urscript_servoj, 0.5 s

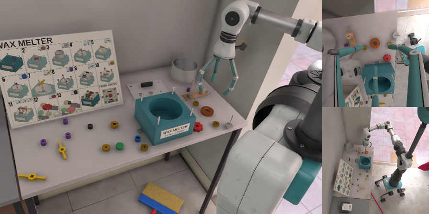R joints 92 93 -87 108 -90 91 70, 384 -470 140, 0 0 -100, -56 83 0, 89, tips 0 -50 200, 45 26 200, -45 26 200. Torso joints 317. Base. Camera 0 390 753, 45 -63 -64, -74 -66 13
servoj([1.6006, 1.6283, -1.5132, 1.8871, -1.5643, 1.5959, 1.2301])
rq_move(125)
set_thumb([0.000, -0.050, 0.200])
set_index([0.045, 0.026, 0.200])
set_middle([-0.045, 0.026, 0.200])
set_torso([0.317])
set_base([0.000, 0.000, 0.0000])

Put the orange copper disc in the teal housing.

servoj([1.4732, 1.6244, -1.6038, 1.8653, -1.6247, 1.3817, 1.1615])
rq_move(171)
set_thumb([0.000, -0.033, 0.198])
set_index([0.027, 0.016, 0.198])
set_middle([-0.027, 0.016, 0.198])
set_base([0.000, 0.000, -0.0001])
